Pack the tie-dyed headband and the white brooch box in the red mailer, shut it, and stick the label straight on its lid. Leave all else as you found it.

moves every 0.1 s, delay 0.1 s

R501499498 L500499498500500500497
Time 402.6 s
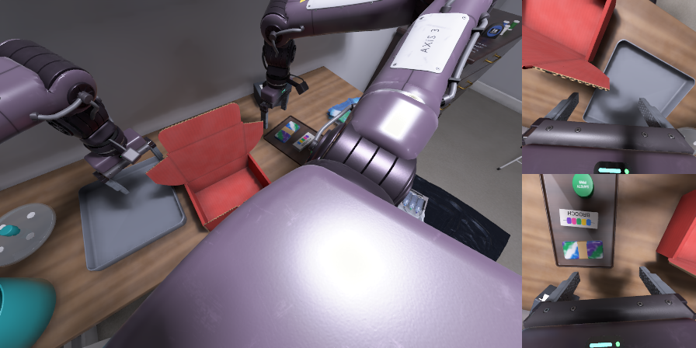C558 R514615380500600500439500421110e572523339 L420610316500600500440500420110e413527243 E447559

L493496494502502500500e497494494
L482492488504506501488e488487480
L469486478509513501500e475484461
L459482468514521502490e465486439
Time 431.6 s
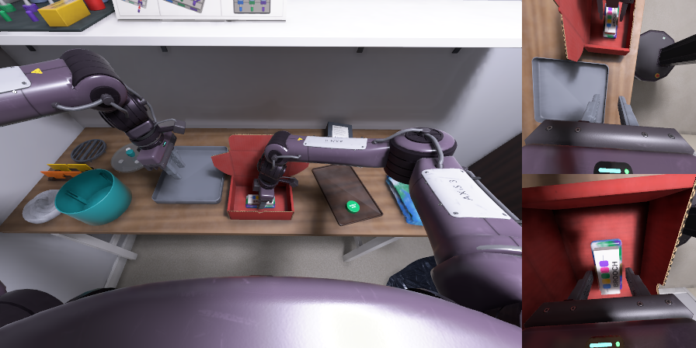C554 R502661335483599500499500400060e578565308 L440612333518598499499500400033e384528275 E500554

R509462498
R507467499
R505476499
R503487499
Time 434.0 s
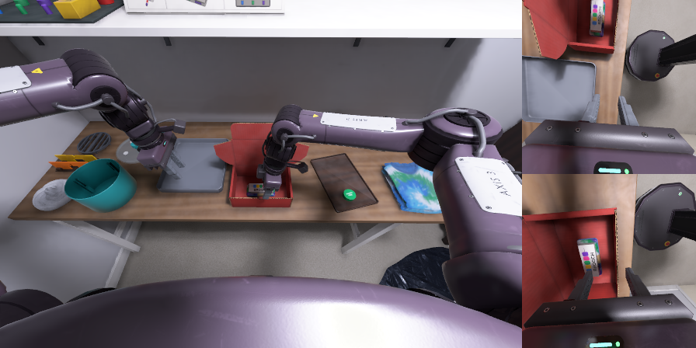C554 R506642335483599500502500400060e583556307 L440612333518598499499499400033e384528275 E500554

R522476488508472499500 L510493510
R527472488510464500492 L512493515
R527471490511460500500 L513493517
R526472493511460500496e529480481 L513493517
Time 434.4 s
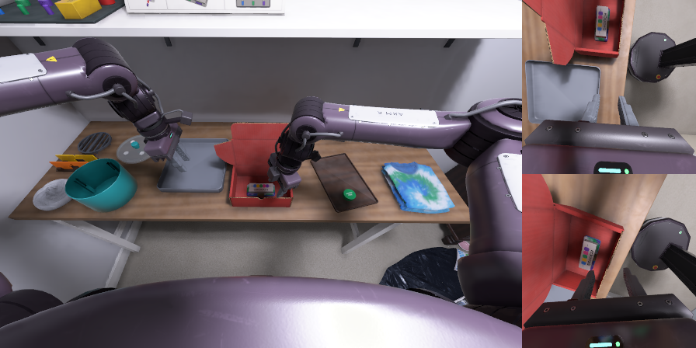C554 R515631331483598506546513412052e593549303 L444609339518598499499499400033e388526280 E500554

R525473496511460500500e530480478 L512494517
R525473499512460501496 L511494516
R525473502513460501500 L511494516
R526473506514460500496 L512494517
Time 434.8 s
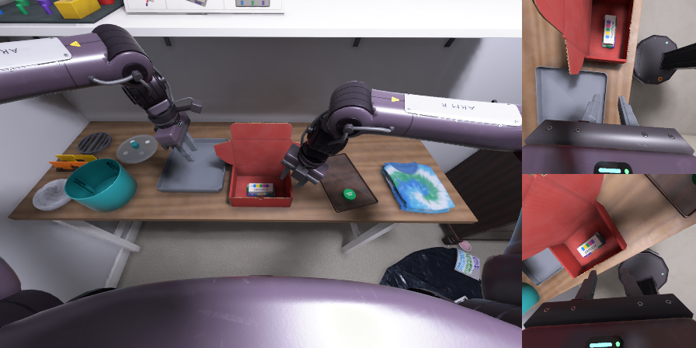C554 R526619330477597512587526458044e607541293 L449607347517598499499499400033e394524286 E500554

R526474511514460498500 L513495517
R526474515514461497495 L513496517
R526476520514461496500 L512496517
R525478525513461494500e503489493 L511496518
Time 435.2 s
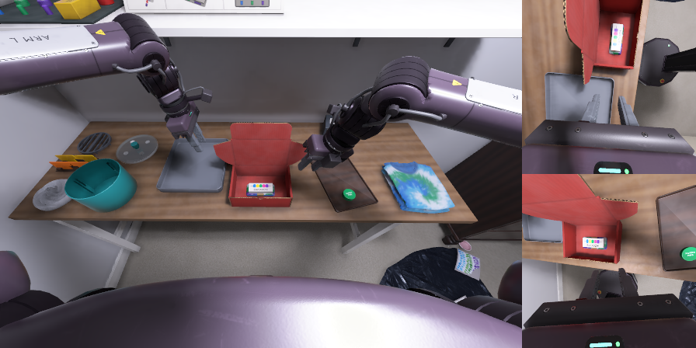C554 R537608335471594517595525520035e616538281 L455605355517598499499499400033e401523292 E500554

R521482530512460492500e493484504 L511498517
R517487535510460490500e484486516 L511500517
R510496538507460489500e472486528 L511502517
R502505539504460489497e461486536 L511504517
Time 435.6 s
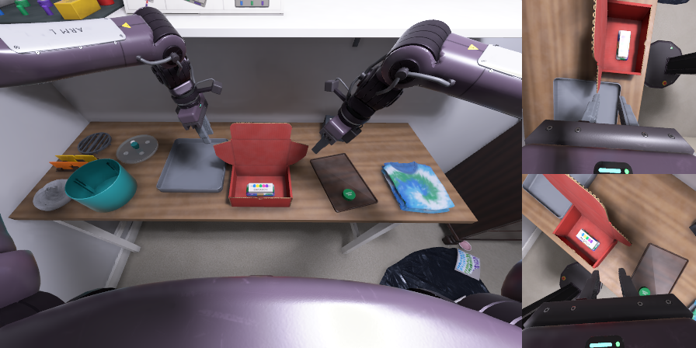C554 R546601348472595516572510569035e615533282 L459604363517598499499499400033e410522298 E500554

R492514538502459490500e450488540 L509509515
R485520535501460492497 L507512511
R483518526501469494500 L503512505
R486513515501480497500 L501508501
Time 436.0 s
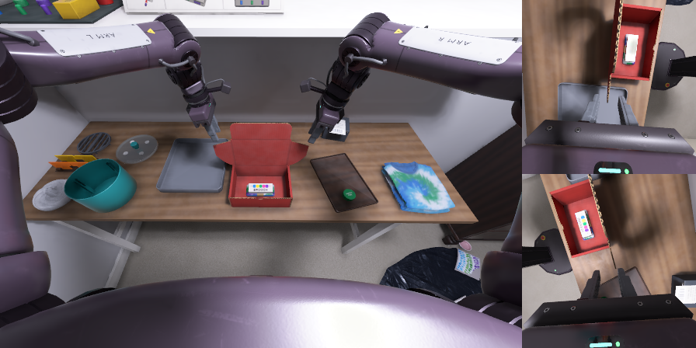C554 R543608366481598502514500599032e595528297 L464609369517598499499499400033e417525302 E500554

R493507505500490499500 L500503498
hold
hold
hold
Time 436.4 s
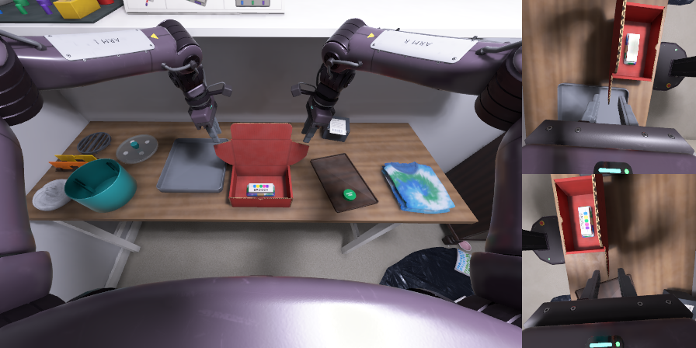C554 R540611369482598500501500600032e586528302 L464611370518598499499500400033e418526303 E500554

R497515498500500500496 L502515499500500500495
R495529497500500500492 L504530498500500500491
R494533498 L505533498
R495527499 L505527499
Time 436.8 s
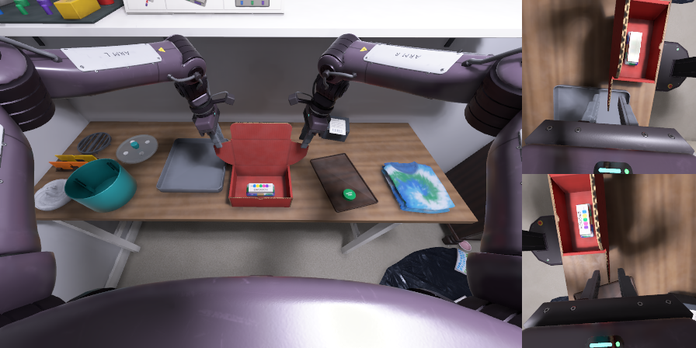C554 R539619369482598500501500600025e586531303 L465619370517598499499499400033e418529305 E500554

R497516498 L504515498
L501504497
L500499497
R500498497500500500476 L500499498501501500476
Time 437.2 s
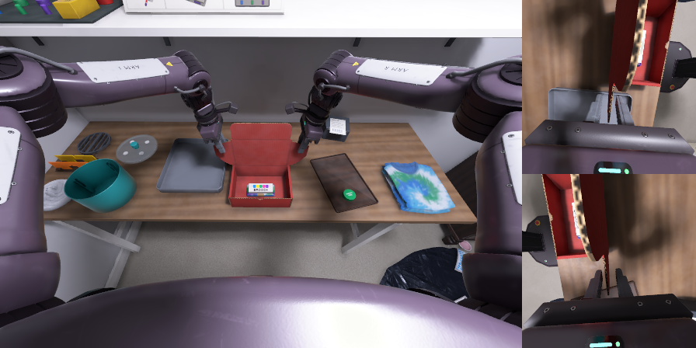C554 R538625369482598500501500600024e585535304 L466625369517598499499500400024e419533306 E500554

hold
R500500499 L500499499500500500500
hold
hold
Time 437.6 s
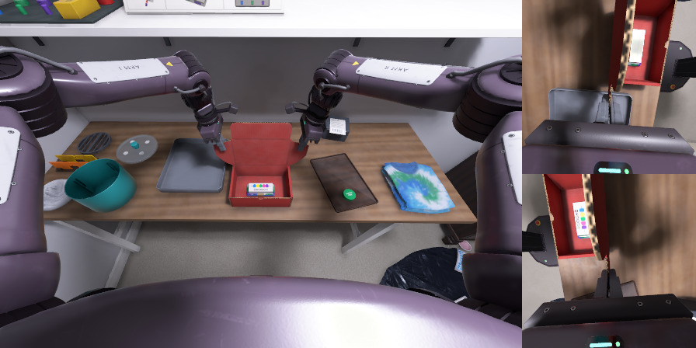C554 R538625369482598500501500600002e585535304 L467625369517598500499500400002e419533306 E500554

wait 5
R500500497501508500500 L500499496500492500500
R500500494501516500500 L500499494500484500500
R499500492500520500500 L501499492500480500500
R499500492500523500500 L502499491500477500500
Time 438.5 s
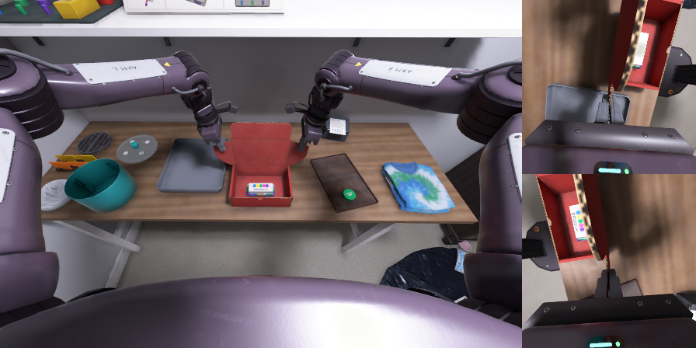C554 R538625368482598502512500599002e588536303 L467625368517599502511500401002e417534305 E500554

R498500491500526500500 L503499491500474500500
R496500491500529500500 L504499490500472500500
R495500491500531500500 L505499490500470500500
R494500491499532500500 L506499491500468500500e500504501
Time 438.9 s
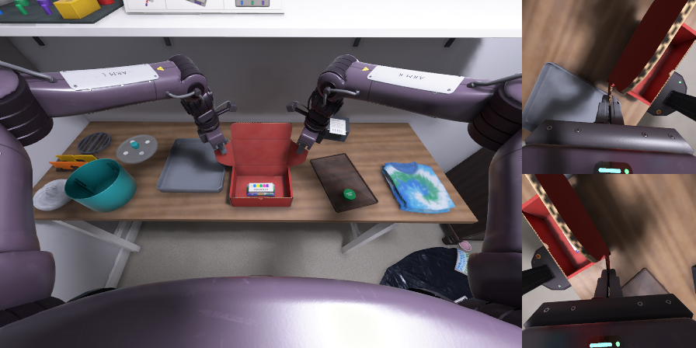C554 R537625364484598509549500587002e593538301 L468625365515599508547500412002e411536303 E500554

R493500491499533500500 L507500492500467500500e504503503
R491500492499534500500 L509500493500466500500e506504504
R490500493499535500500 L510499493499465500500
R490500493501535500500e485495507 L510500493501465499500
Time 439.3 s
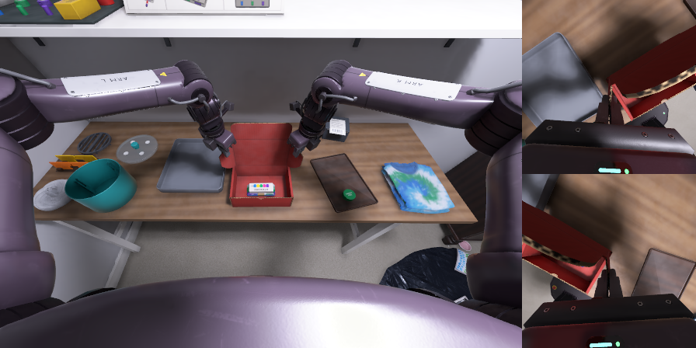C554 R534625361490598515585500553002e594541302 L471625362509598515584500445002e411537303 E500554

R489503488508535501500e493496503 L511503489508465498500
R490507483515533502500e501503500 L510506483515467497500
R493509480519523503500 L508509480519477497500
R496511481521513503500 L505511481521487497500
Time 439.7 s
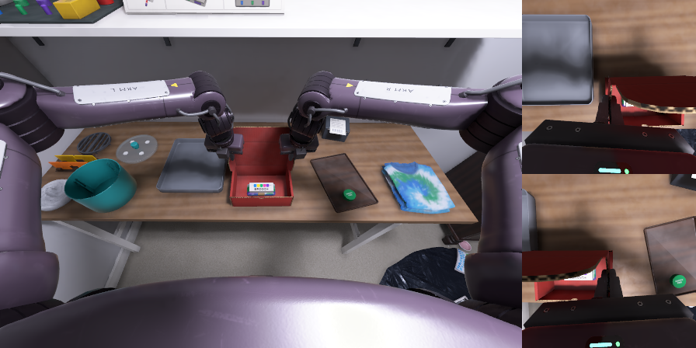C554 R529626357500595530600500503002e592540302 L475626357501595530600501495002e411540304 E500554

R498513484521506502500 L502512483521494498500
R499513486519502500500 L501513485519498499500
R500513487518500500500e502517501 L501513487518500499500
R499512489516500500500e499519501 L500512488516500500500e503513502
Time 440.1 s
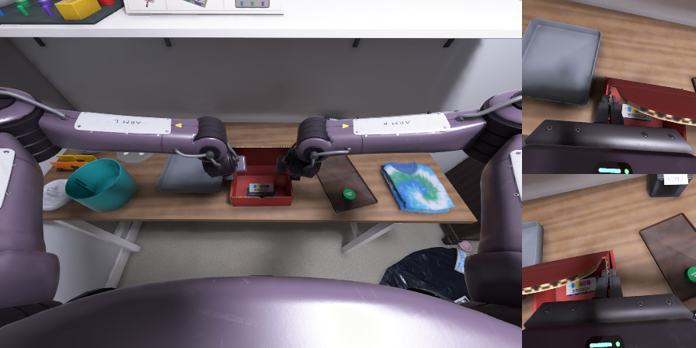C554 R528632351502581559599504491002e595545302 L476631351499581559600497507002e409545304 E500554

R499510490514500500500 L500511489514500500500e506510504
R500509492511500500531 L501509491511500500500
R500505495506500499500 L500506494506500500500
R500501498502500499500 L500502497502501500500
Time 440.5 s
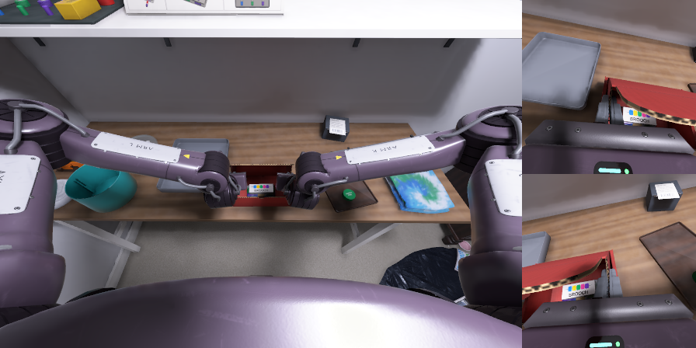C554 R528636346502566575599506492002e594552302 L476636347499566575600495506002e411550305 E500554

hold
hold
hold
R499498497
